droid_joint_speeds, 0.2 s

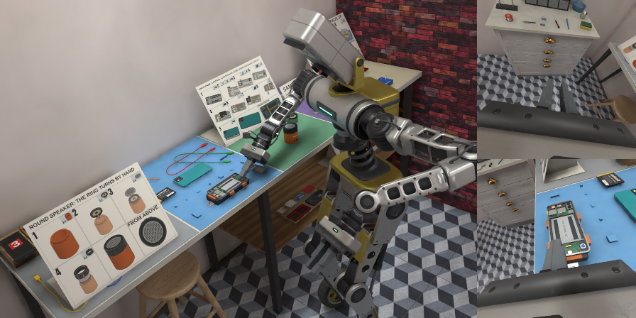R joints -49 52 9 135 -160 25 23, 337 -269 52, 78 29 -56, 35 -94 0, 0. L joints 56 104 -65 122 -126 34 48, 450 453 228, 80 7 -59, 9 -100 0, 14. Torso joints 438. Base. Camera 877 1229 1125, -28 -80 -53, -90 41 -13

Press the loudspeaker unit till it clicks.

[0.00, 0.00, 0.01, 0.01, 0.01, 0.01, -0.01, 1.00, 0.00, 0.00, 0.01, 0.00, 0.01, 0.00, -0.01, 0.87, -0.002, 0.000, 0.000, 0.00]
